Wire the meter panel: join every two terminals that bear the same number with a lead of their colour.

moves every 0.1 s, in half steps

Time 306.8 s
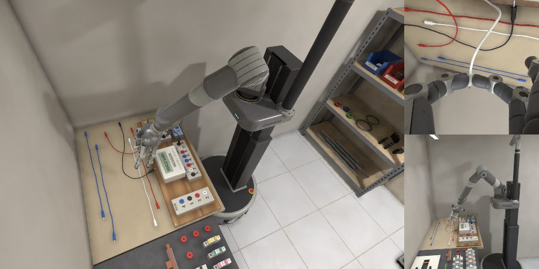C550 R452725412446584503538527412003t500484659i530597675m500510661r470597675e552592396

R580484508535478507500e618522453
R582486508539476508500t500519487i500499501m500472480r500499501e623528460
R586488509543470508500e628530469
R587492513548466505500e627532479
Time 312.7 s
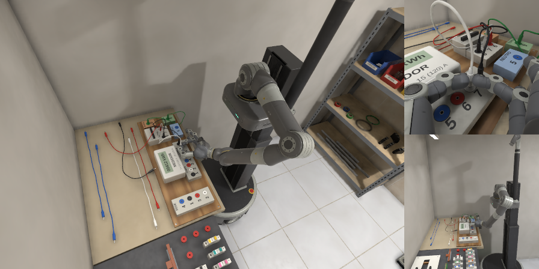C550 R501754441412527540542504591003t500484659i530595676m500511661r470594676e612658379

hold
R500508500
hold
hold
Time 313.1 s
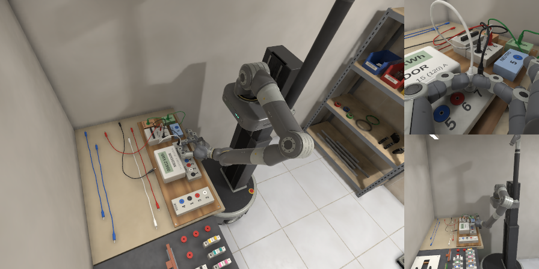C550 R501754441412527540542504591003t500484659i530595676m500511662r470594676e612658379

R500504498t500514491m500478485
R500500498498500498500t500505497m500492496
R496492499495500491500t500499500m500501500
R492484501490498486500t500498500m500502500
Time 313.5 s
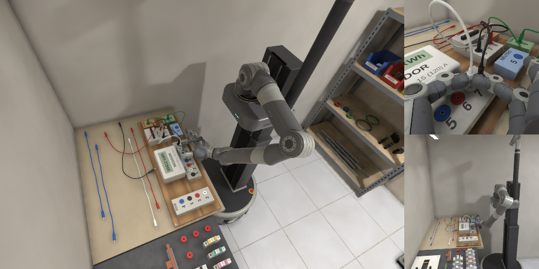C550 R501754441413530539542504591004t500484659i530595676m500511662r470594676e612656379

R490480500488498484500t500496500m500503500
R491480503488500484500t500495500m500504500
R496488501494500489500t500494500i500515492m500508499r500514493
Rt500497500i500517491m500506499r500520489
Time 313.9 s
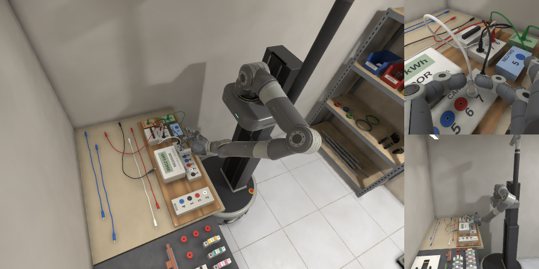C550 R499751441417542536542507590014t500479659i530598675m500516661r470598674e616651380

Rt500499499i500516490m500503499
Ri500516489r500514490
Rt500506499i500514489m500495499r500513490
Rt500506500m500494499
